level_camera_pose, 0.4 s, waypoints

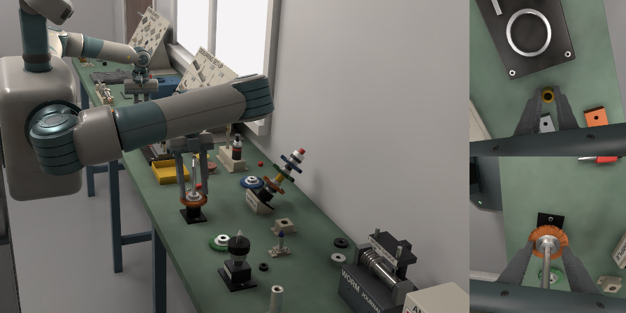R -79 798 1441, 12 95 -29, 93 0 38, 56. L -331 861 2128, 0 100 0, -98 0 -21, 22. Base. Camera 1730, 2 43 90, 100 -5 0
R480699610512595471593500538056 L417715782500600500402500479022 B500500500

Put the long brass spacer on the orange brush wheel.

R495688586503597476599500513056 L419689766500600500405500467012
